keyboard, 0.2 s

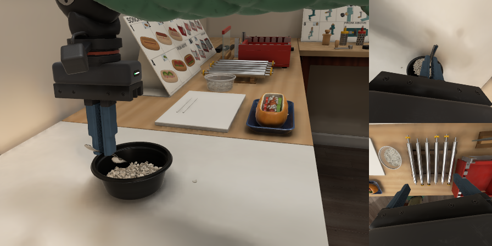R 209 55 1305, 0 100 0, 9 0 100, 110. L -123 199 408, -2 100 -9, -97 0 23, 6. Camera 323, -1 38 92, 100 3 0

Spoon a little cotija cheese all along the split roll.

L> d2 f8 w9 k9 j2 x6
